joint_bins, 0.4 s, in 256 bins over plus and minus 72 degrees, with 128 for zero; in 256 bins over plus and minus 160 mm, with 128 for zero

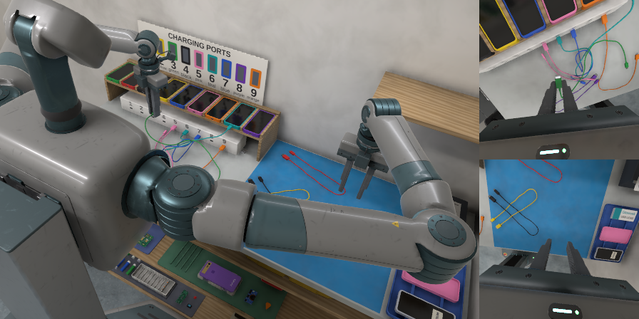R joints 94 77 -89 111 92 -94 35, 499 -489 1098, 0 0 -100, -1 -100 0, 40. L joints 91 47 -97 110 89 -84 49, 569 244 1030, 0 0 -100, -25 -97 0, 15. Torso joints 806. Base. Camera -280 -501 1839, 66 31 -68, 47 -88 6

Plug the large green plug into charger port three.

128 128 128 128 128 128 128 79 124 136 127 108 127 132 119 16 129 128 128 128
